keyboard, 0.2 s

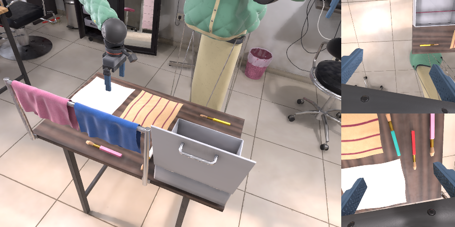R -166 624 820, -3 100 -7, -30 -8 -95, 110. L 486 216 608, 0 100 0, -80 0 60, 110. Camera 1653, 7 69 72, 100 -10 0

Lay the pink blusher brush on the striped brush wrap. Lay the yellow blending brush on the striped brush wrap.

R> d1 f5 w6 i3 e2 l1
